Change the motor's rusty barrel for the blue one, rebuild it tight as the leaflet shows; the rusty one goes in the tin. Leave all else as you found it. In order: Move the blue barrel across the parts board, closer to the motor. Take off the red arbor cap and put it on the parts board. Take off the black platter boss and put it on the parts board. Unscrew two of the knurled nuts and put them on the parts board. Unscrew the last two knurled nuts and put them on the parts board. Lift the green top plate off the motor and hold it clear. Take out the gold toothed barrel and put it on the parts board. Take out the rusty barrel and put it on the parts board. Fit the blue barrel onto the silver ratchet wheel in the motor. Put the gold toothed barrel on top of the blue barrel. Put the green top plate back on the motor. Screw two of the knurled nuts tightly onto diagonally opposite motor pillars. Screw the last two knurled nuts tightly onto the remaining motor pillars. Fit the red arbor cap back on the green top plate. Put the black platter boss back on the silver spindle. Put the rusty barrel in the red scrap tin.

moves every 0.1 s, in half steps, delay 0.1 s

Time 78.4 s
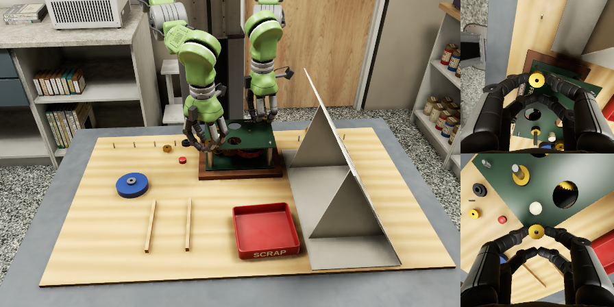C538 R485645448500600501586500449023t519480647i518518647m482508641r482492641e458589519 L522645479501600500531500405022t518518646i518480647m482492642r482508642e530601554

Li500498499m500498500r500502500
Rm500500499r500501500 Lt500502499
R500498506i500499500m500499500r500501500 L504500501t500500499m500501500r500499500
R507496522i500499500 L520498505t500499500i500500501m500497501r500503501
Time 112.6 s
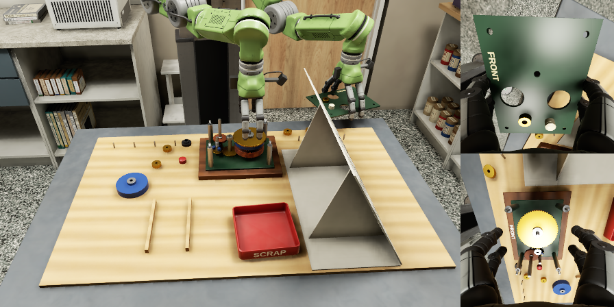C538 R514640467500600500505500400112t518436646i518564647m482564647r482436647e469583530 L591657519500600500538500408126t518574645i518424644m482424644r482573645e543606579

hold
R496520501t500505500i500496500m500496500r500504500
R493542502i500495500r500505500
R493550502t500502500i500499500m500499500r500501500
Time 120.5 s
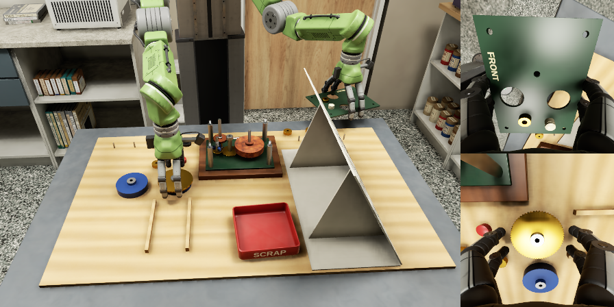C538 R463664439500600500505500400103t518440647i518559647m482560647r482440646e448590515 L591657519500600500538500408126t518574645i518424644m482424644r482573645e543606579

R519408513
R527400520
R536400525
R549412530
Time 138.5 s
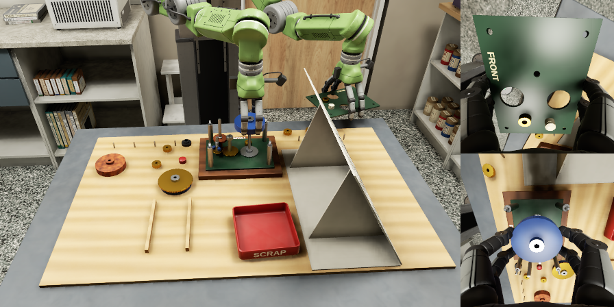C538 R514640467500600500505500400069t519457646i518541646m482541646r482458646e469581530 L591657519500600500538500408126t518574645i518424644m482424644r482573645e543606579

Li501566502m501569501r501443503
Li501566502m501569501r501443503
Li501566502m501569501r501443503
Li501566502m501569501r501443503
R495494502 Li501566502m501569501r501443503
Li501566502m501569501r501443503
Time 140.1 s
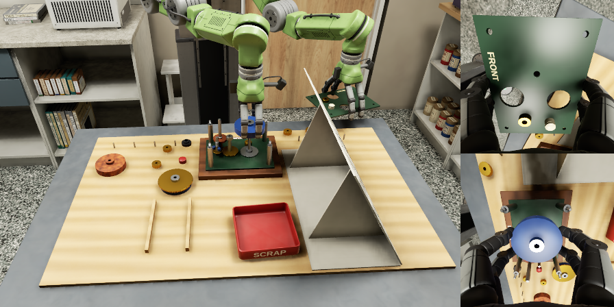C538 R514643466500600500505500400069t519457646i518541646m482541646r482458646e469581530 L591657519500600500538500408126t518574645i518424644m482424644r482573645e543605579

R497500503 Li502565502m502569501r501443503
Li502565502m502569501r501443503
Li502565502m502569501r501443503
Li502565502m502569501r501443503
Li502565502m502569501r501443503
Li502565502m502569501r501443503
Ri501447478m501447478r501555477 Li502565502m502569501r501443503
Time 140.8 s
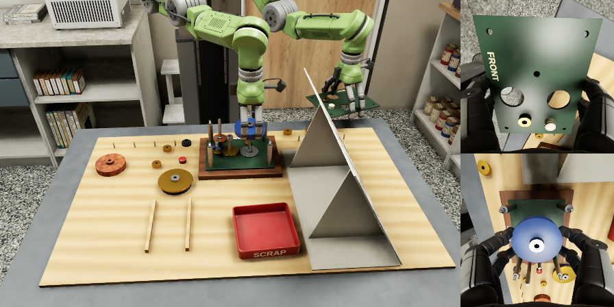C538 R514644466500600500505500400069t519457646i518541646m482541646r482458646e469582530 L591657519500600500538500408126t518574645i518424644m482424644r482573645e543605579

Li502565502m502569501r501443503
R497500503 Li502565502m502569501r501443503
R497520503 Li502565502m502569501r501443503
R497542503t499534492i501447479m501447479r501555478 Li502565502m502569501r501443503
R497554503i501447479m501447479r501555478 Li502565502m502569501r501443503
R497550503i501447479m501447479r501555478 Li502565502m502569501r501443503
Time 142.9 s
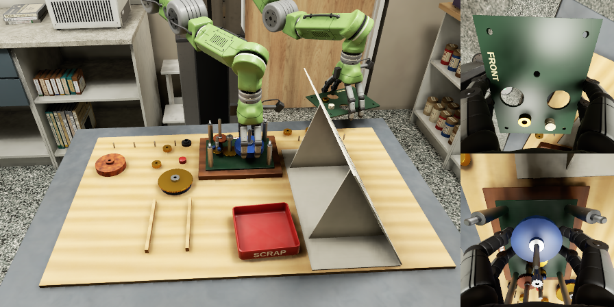C538 R514659467500600500505500400073t519455646i518544646m482543646r482455647e469588530 L591657519500600500538500408126t518574645i518424644m482424644r482573645e543605579

Rt500498500i500501500m500501500r500499500 Li501565502m501569501r501443503
Rt500495500i500505500m500506500r500496500 Li501565502m501569501r501443503
Rt500489500i500512500m500513500r500489500 Lt500446503i501565502m501569501r501443503
Ri500514500m500513500r500487500 Li501565502m501569501r501443503
Ri500509500m500508500r500492500 Li501565502m501569501r501443503
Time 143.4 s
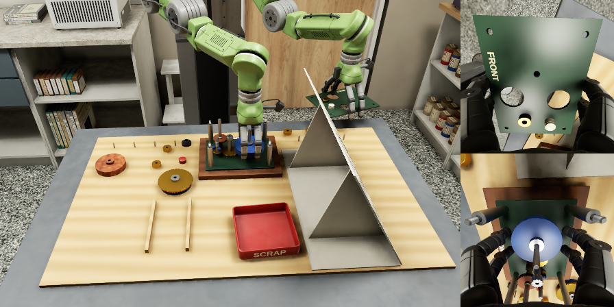C538 R514659467500600500505500400089t519447647i518551647m482552647r482448647e469588530 L591657519500600500538500408126t518574645i518424644m482424644r482573645e543605579

Ri500503500 Li501565502m501569501r501443503
Li501565502m501569501r501443503
Li501565502m501569501r501443503
Li501565502m501569501r501443503
R497496503
R497486503
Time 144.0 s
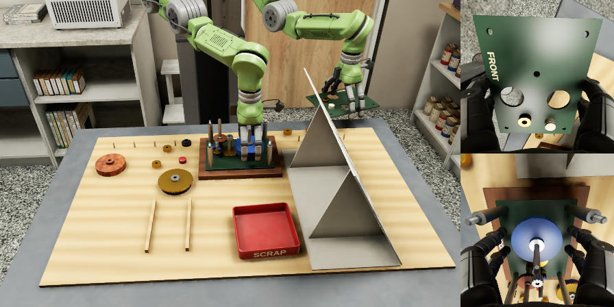C538 R514659467500600500505500400098t519443646i518557647m482557647r482443647e469588530 L591657519500600500538500408126t518574645i518424644m482424644r482573645e543605579

R497472501
R497452501
R497434501
R497414503
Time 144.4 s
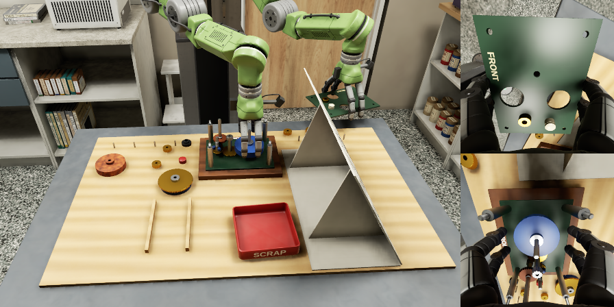C538 R514654466500600500505500400098t519443646i518557647m482557647r482443647e469586530 L591657519500600500538500408126t518574645i518424644m482424644r482573645e543605579

R492402499
R468416487e492464487
R442444472e481478481
R419472459e470490477
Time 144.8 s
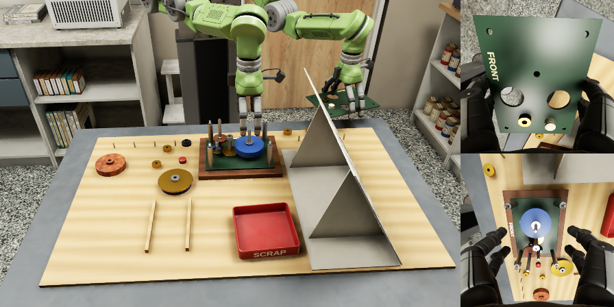C538 R512636465500600500505500400098t519443646i518557647m482557647r482443647e468578530 L591657519500600500538500408126t518574645i518424644m482424644r482573645e543605579

R406492453e465498473
R401502449e463502472
R401502449e464504469 Le503498497
R402502452
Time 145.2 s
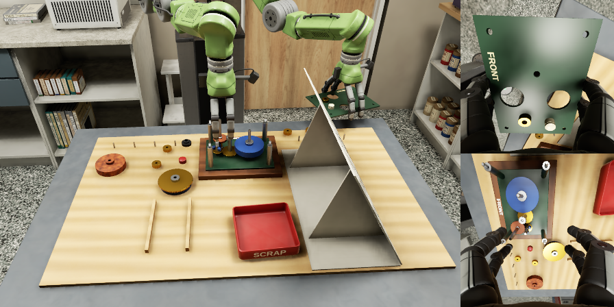C538 R493633455501600500505500400098t519443646i518557647m482557647r482443647e460578525 L591657519500600500538500408126t518574645i518424644m482424644r482573645e543605579

R404506452
R413528458
R426554464
R443576474
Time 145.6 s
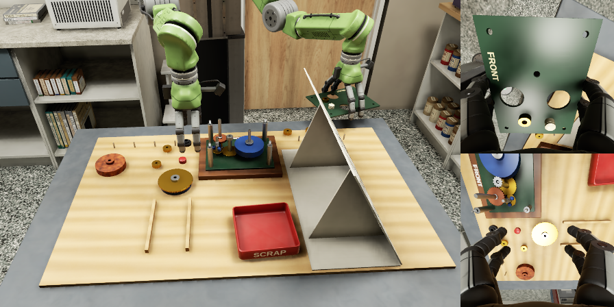C538 R474636445501600501505501400098t519443646i518557647m482557647r482443647e452578519 L591657519500600500538500408126t518574645i518424644m482424644r482573645e543605579

R460582482
R472574488
R479556493
R490530499
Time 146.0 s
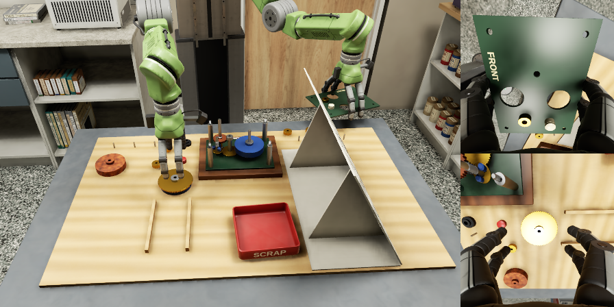C538 R464652440500600501505501400098t519443646i518557647m482557647r482443647e449584515 L591657519500600500538500408126t518574645i518424644m482424644r482573645e543605579

hold
hold
hold
hold
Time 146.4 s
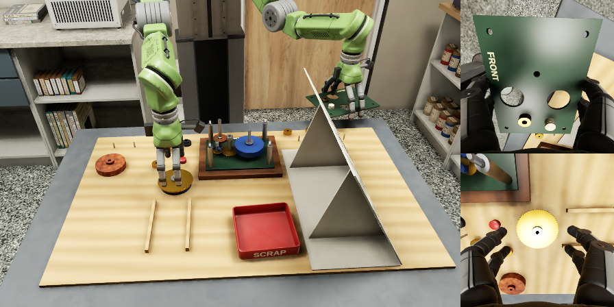C538 R463656439500600500505500400098t519443646i518557647m482557647r482443647e448586515 L591657519500600500538500408126t518574645i518424644m482424644r482573645e543605579

hold
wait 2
R499498502
hold
hold
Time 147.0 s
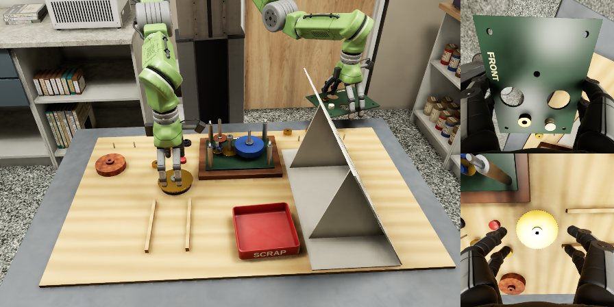C538 R464656439500600500505500400098t519443646i518557647m482557647r482443647e448586515 L591657519500600500538500408126t518574645i518424644m482424644r482573645e543605579

hold
R499518504t499499500i500501500m500502500r500499500
R501538503
R501544503
R497538501t500499500
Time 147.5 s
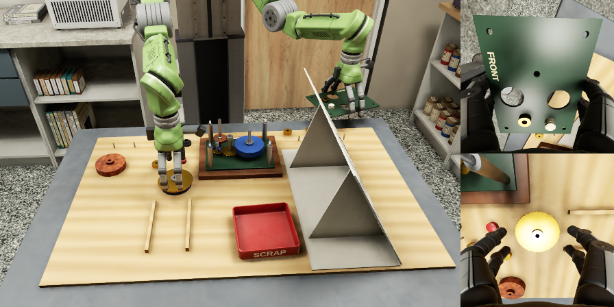C538 R464660439500600501505501400100t518442646i518558647m482558647r482442647e449587514 L591657519500600500538500408126t518574645i518424644m482424644r482573645e543605579

R497532503
R497520503
R499508504
hold
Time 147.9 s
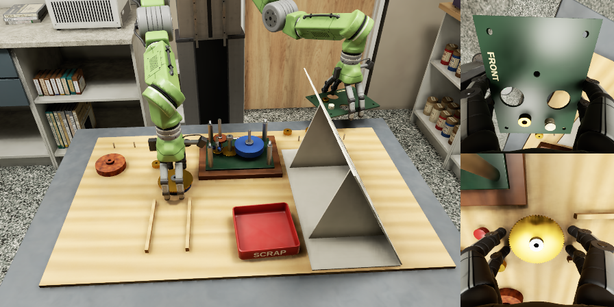C538 R464667439500600501505501400101t518442646i518558647m482558647r482442647e449589513 L591657519500600500538500408126t518574645i518424644m482424644r482573645e543605579

hold
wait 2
Rt500506500i500495500m500495500r500505500
Rt500512500i500489500m500489500r500510500
Rt500512500i500488500m500489500r500511500
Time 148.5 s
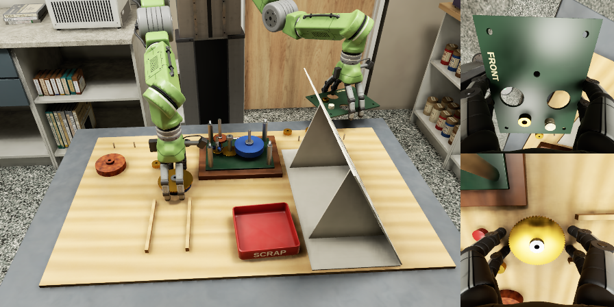C538 R464668439500600500505500400100t518442646i518558647m482558647r482442647e449589513 L591657519500600500538500408126t518574645i518424644m482424644r482573645e543605579

Rt500508500i500488500m500489500r500511500
Rt500493500i500495500m500495500r500505500
Rt500509500i500478498m500478498r500522498
Rt500528497i500455489m500455489r500546489
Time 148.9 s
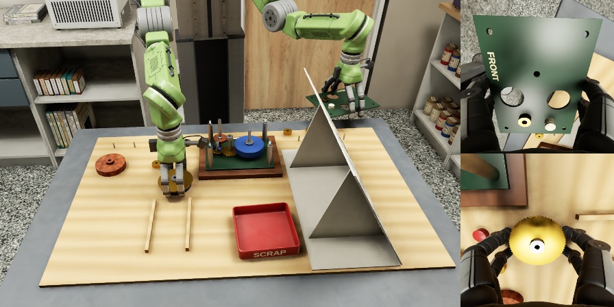C538 R464668439500600500505500400080t518451647i518547647m482548647r482452647e449589513 L591657519500600500538500408126t518574645i518424644m482424644r482573645e543605579

Rt500543490i500440476m500440476r500562476
Ri500445477m500443477
Rt499537491m500443477
R497486503t499535491r500558477
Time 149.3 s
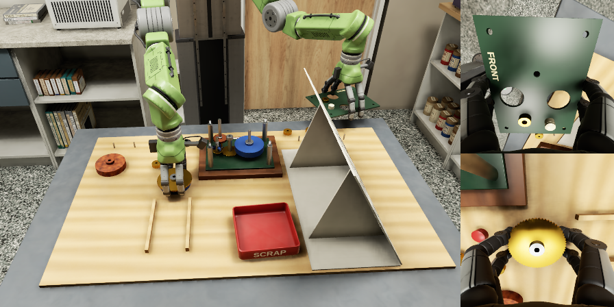C538 R464668439500600500505500400067t519457646i518540646m482543646r482456646e449589513 L591657519500600500538500408126t518574645i518424644m482424644r482573645e543605579

R497474503
R501452503
R506430506
R513410511
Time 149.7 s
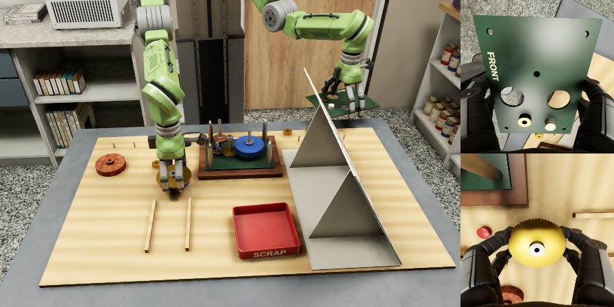C538 R464664439500600500505500400067t520457646i518540646m482543646r482456646e449588514 L591657519500600500538500408126t518574645i518424644m482424644r482573645e543605579

R518396515t499534492i500447478m500444478r500557478e508468507
R529392520e515468505
R540398526e521462507 Le501496496
R559424537i501448479r501556479
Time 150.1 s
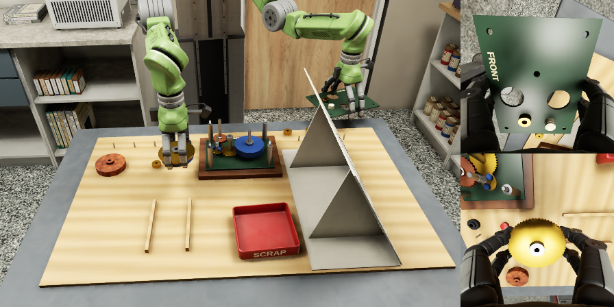C538 R467647441500600499505499400067t520457646i518540646m482543646r482456646e450583517 L591657519500600500538500408126t518574645i518424644m482424644r482573645e543604579

R581454547
R594482558t498533492m501445479r501556479
R598490559
R596492558i501449480m501445479r501556480
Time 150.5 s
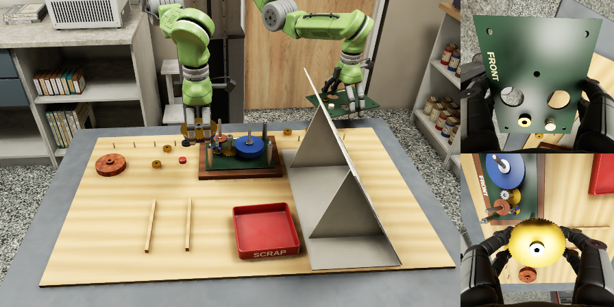C538 R485634450500600500505500400067t520457646i518540646m482543646r482456646e457579523 L591657519500600500538500408126t518574645i518424644m482424644r482573645e543604579

R596492558i501448480m501445479r501556479
R589498554i501448480m501444479r501556479
R582506551i501448479m501444478r501557478
R558520539i501448479m501444478r501557478
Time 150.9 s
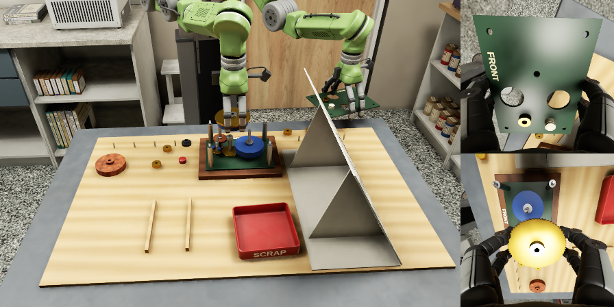C538 R505634462500600500505500400067t520457646i518540646m482543646r482456646e465578528 L591657519500600500538500408126t518574645i518424644m482424644r482573645e543604579

R529532520i501448480m501445479r501557479
R506530508i501448479m501445479r501556479
R497514503i501448479m501445479r501557478
Ri502448479m501445478r501557478
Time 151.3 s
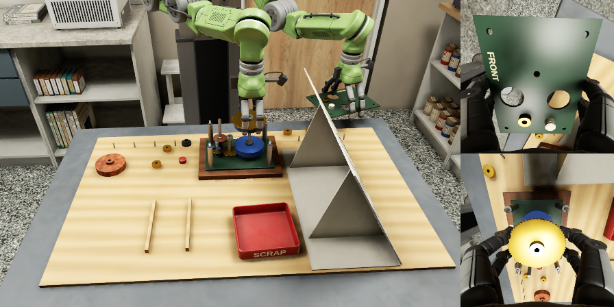C538 R514640467500600500505500400067t520457646i518540646m482543646r482456646e469580530 L591658519500600500538500408126t518574645i518424644m482424644r482573645e543604579

Ri502448480m502445479r502557479
Ri502448479m502445479r502556479
Ri502448479m502445479r502556479
Ri502448480m502445479r502556479
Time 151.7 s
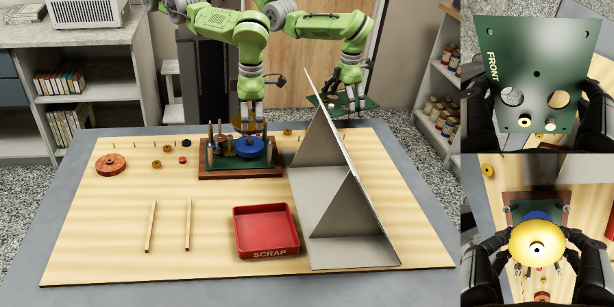C538 R514641467500600500505500400067t520457646i518540646m482543646r482456646e469580530 L591657519500600500538500408126t518574645i518424644m482424644r482573645e543604579

Ri502448480m502445479r502557479
Ri502448480m502445479r502557479
Ri502448480m502445479r502557479
Ri502448480m502445479r502557479
Ri502448480m502445479r502557479
Ri502448480m502445479r502557479
Ri502448480m502445479r502557479
Ri502448480m502445479r502557479
R495494502i502448480m502445479r502557479
R497496503i502448480m502445479r502557479
R501502504i503448480m503445479r503557479
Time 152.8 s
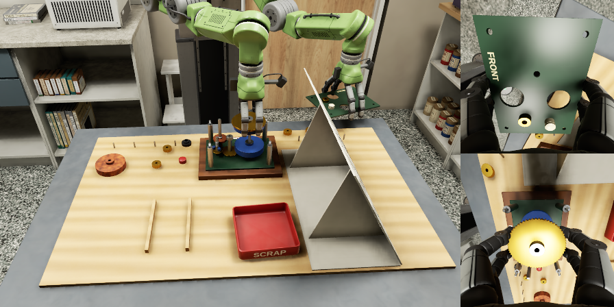C538 R514641467500600500505500400067t520457646i518540646m482543646r482456646e469580530 L591657519500600500538500408126t518574645i518424644m482424644r482573645e543604579

R505508504i503448480m503445479r503557479
R503510503i503448480m503445479r503556479
R501506504i503448480m503445479r503557479
R497506503i503448480m503445479r503557479e501512498
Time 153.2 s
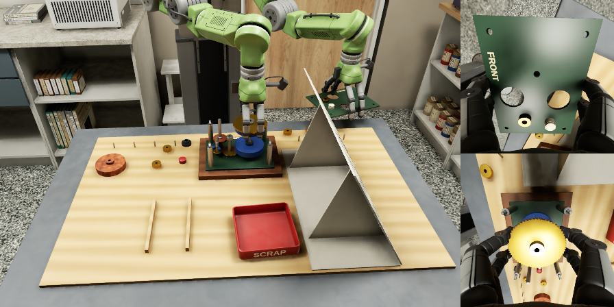C538 R515643467500600500505500400067t520457646i518540646m482543646r482456646e470581530 L591657519500600500538500408126t518574645i518424644m482424644r482573645e543604579

R495504502i503448480m503445479r503557479
Ri503448479m503444478r503557478
Ri503448479m503445479r503556478
R497504503i503448480m503446480r503556479
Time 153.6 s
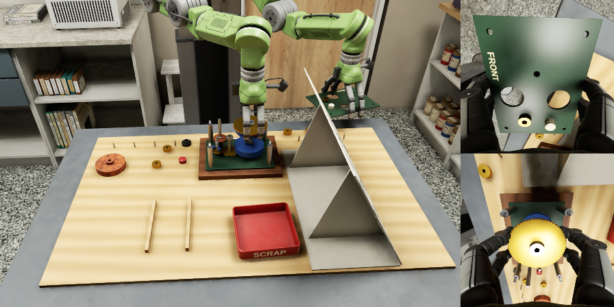C538 R515644467500600500505500400067t520457646i518540646m482543646r482456646e470582530 L591657519500600500538500408126t518574645i518424644m482424644r482573645e543605579

Ri503449480m503446480r503555480
Ri503449480m503445479r503555480
Rt498532493i503449481m503446480r503554481
Ri503449481m503446480r503554481
Ri504450481m504446480r504555480
Ri504449480m504445479r504556480
R492504504i504449480m504445479r504556479
R490504503i504449480m504445479r504556479
R491504501i504449480m504445479r504556479
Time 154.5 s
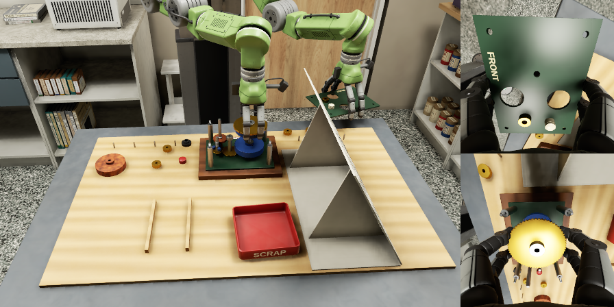C538 R515644467500600500505500400067t519457646i518540646m482543646r482456646e470582530 L591657519500600500538500408126t518574645i518424644m482424644r482573645e543605579

R496498499t498533493i504448480m504446480r504556479
R498492499i504448480m504445479r504556480
R500490500t498534492i504448479m504444478r504556479
R502490501i504447479m504443478r504557479
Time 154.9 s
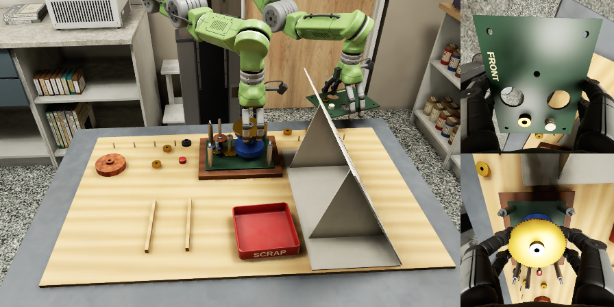C538 R515645467500600501505501400067t519457646i518540646m482543646r482456646e469583530 L591657519500600500538500408126t518574645i518424644m482424644r482573645e543605579

R502492501i504447478m504443477r504557478
R503492503i504447478m504444478r504557478
Ri504447478m504444478r504557478
R502492505i504447479m504444479r504557479
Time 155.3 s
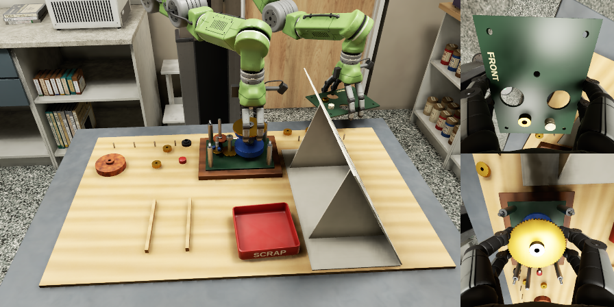C538 R515645467500600501505501400067t519457646i518540646m482543646r482456646e470583529 L591657519500600500538500408126t518574645i518424644m482424644r482573645e543605579

R502492507i504448479m504445479r504556479
R499492508i504448479m504445479r504556479
R497492508i504448479m504445479r504556479
R496492507i504448479m504445479r504556478
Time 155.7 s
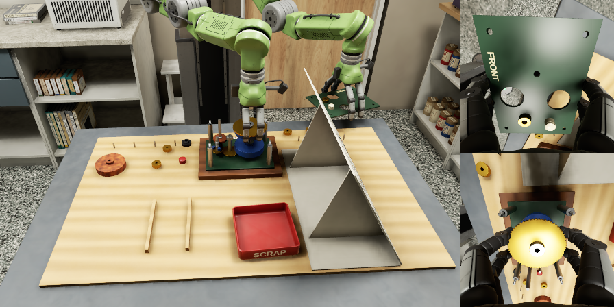C538 R515645467500600500505500400067t519457646i518540646m482543646r482456646e469583530 L591657519500600500538500408126t518574645i518424644m482424644r482573645e543605579

R496492505i504448479m504445479r504556478
R495492502t499533492i504448479m504445479r504556478
Ri504448479m504445479r504555479 Lt501446504m499570501r499443503
R497492501i504448479m504445479r504555479 Lm499570501r499443503
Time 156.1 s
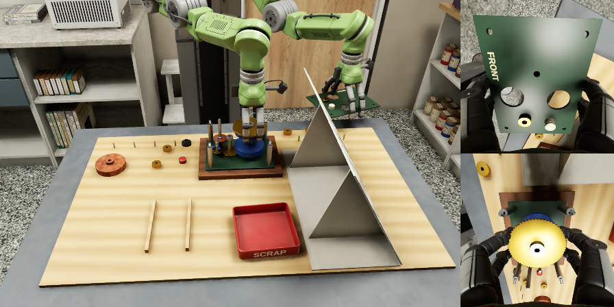C538 R515645467500600500505500400067t519457646i518540646m482543646r482456646e469583530 L591657519500600500538500408126t518574645i518424644m482424644r482573645e543605579

R499492502i504448479m504445479r504556479 Lt501446503i499565502m499570501r499443503
Ri504448479m504445479r504556479
R499494504i504448479m504445479r504556479
Ri504448479m504445479r504556479
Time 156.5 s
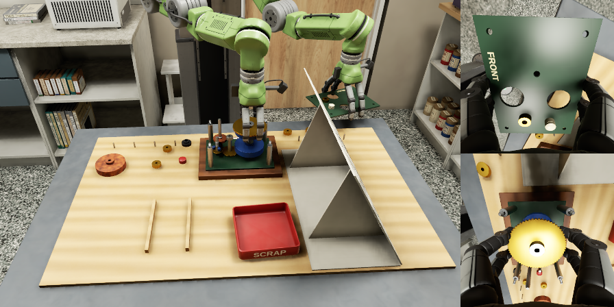C538 R515645467500600500505500400067t519457646i518540646m482543646r482456646e469583530 L591657519500600500538500408126t519574645i518424644m482424644r482573645e543605579

Ri504448479m504445479r505556479
Ri505448479m505445479r505556479
Ri505448479m505445479r505555479
Ri505448479m505445479r505555479
Ri505448479m505446479r505555479
R499498504i505448480m505446480r505555480
R499510504i505448480m505446480r505555480
R499524504i505448480m505445480r505555480
R499528504i505448479m505446479r505556479
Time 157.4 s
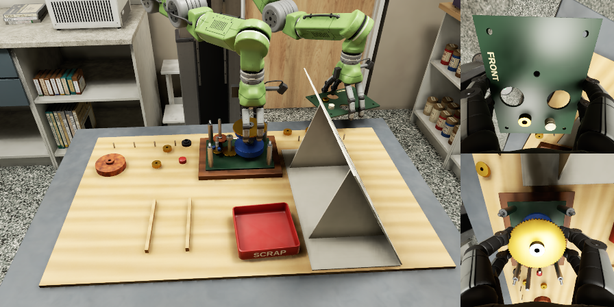C538 R515646467500600500505500400067t519457646i518540646m482543646r482456646e469583530 L591657519500600500538500408126t519574645i518424644m482424644r482573645e543605579

R499524504i505449480m505446480r505555480
R499518504500500500500i505449480m505446480r505555480
R499512504i505449480m505446480r505555480
Ri505449480m505446480r505555480
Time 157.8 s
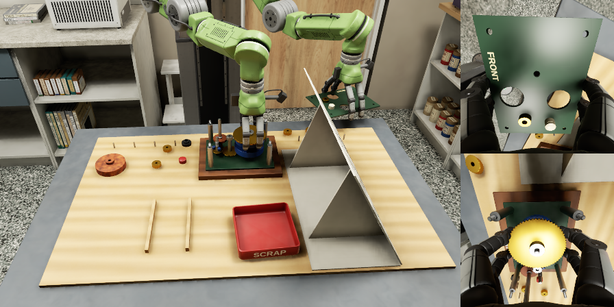C538 R515652467500600501505501400067t519457646i518540646m482543646r482456646e470586530 L591657519500600500538500408126t519574645i518424644m482424644r482573645e543605579

Ri505449480m505446480r505555480
Ri505449480m505446480r505555480
Rt498533493i505449480m505446480r505555480
Ri505449480m505446480r505555480
Ri505449480m505446480r505555480
Rt498533492i505448479m505445479r505556478
Ri505448479m505445478r505557478
R499498504t499526496i503459488m503456488r503545488
Rt500509500i502485499m502484499r502516499
Rt500499500i500500501m500500501r500500501
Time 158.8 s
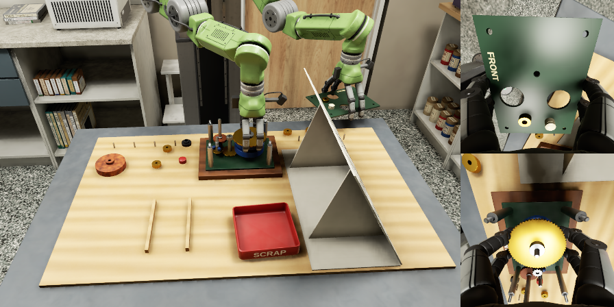C538 R515654467500600500505500400067t518457646i518540646m482543646r482456646e470586530 L591657519500600500538500408126t519574645i518424644m482424644r482573645e543605579

Rt500499500i500501500m500501500r500499500
Rt500499500i500501500m500501500r500499500
Rt500499500i500501500m500501500r500499500
Rt500495500i500506500m500504500r500496500
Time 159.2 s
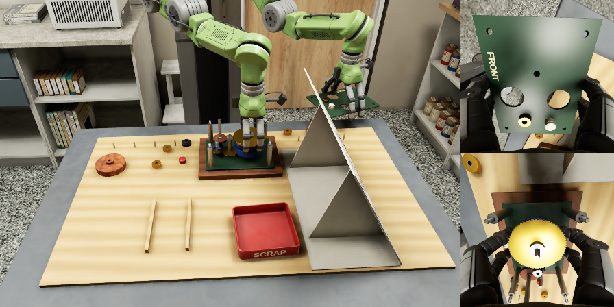C538 R515654467500600500505500400073t519454646i518543647m482547647r482453647e470586530 L591657519500600500538500408126t519574645i518424644m482424644r482573645e543605579

Rt500489500i500514500m500510500r500489500
Rt500489500i500514500m500512500r500488500
R496498501t500494500i500509500m500507500r500493500
Ri500503500r500499500
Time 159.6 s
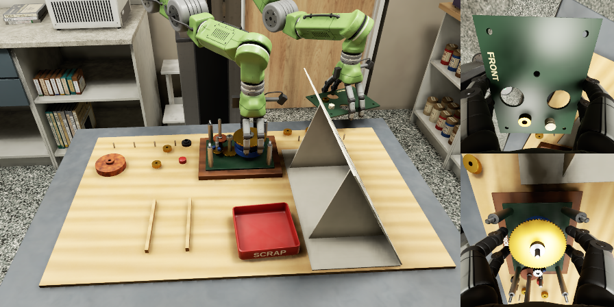C538 R515653467500600500505500400097t519443647i518556647m482557647r482443647e470586530 L591657519500600500538500408126t519574645i518424644m482424644r482573645e543605579

hold
R497496503
R496488505
R494476504
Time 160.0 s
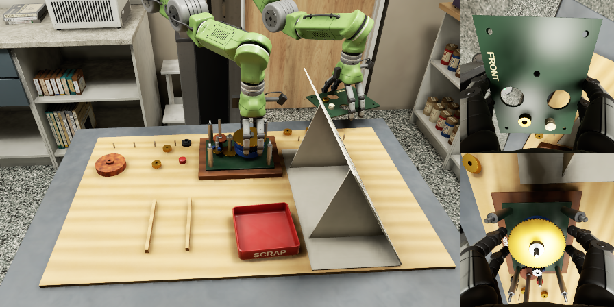C538 R515653467500600500505500400098t519443647i518557647m482557647r482443647e470586529 L591657519500600500538500408126t519574645i518424644m482424644r482573645e543605579

R493458502
R493448502 Lt499446504i501564503m501569501r501443503
R493446502 Li501564503m501569501r501443503
R492454504 Li501564503m501569501r501443503
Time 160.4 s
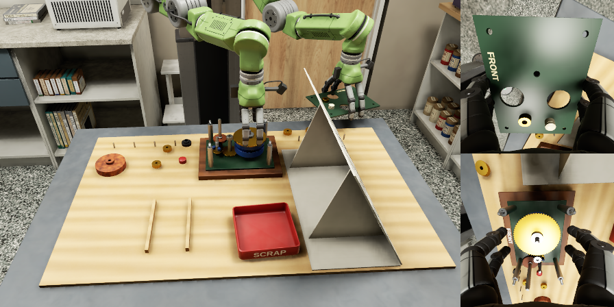C538 R514644467500600500505500400098t519443647i518557647m482557647r482443647e469583530 L591657519500600500538500408126t519574645i518424644m482424644r482573645e543605579

R495472502500500500500 Lt500446503i501564502m501569501r501443503
R497488503 Li501564502m501569501r501443503
Li501564502m501569501r501443503
Li501564503m501570501r501443503
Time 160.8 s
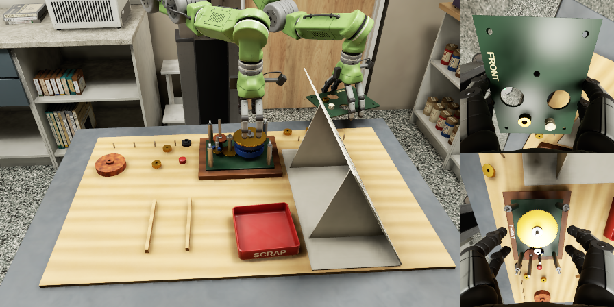C538 R514640467500600500505500400098t519443647i518557647m482557647r482443647e469580530 L591657519500600500538500408126t519574645i518424644m482424644r482573645e543605579

Li501565503m501570501r501443503
Li501565503m501570501r501443503
Li501565503m501570501r501443503
Li501564503m501570501r501443503
Li501564503m501570501r501443503
Rt499497500i500502500m500502500r500498500 Li501565503m501570501r501443503
Rt499491501i500508500m500508500r500492500 Li501565503m501570501r501443503
Rt500488501i500513500m500513500r500487500 Li501564503m501570501r501443503
Rt500487500i500514500m500514500r500486500 Li501564503m501570501r501443503
Rt500491499 Li501564503m501570501r501443503
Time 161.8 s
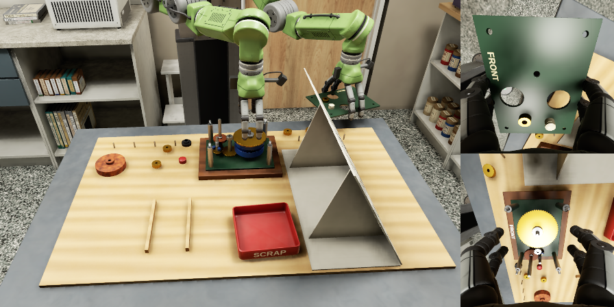C538 R514640467500600500505500400114t518435647i518565647m482565647r482436647e469580530 L591657519500600500538500408126t519574645i518424644m482424644r482573645e543605579

Li501564503m501570501r501443503
Ri500501500m500501500r500499500 Li501564503m501570501r501443503
Li501564503m501570501r501443503
R495494502t500506500i500497500m500497500r500502500 Li501564503m501570501r501443503
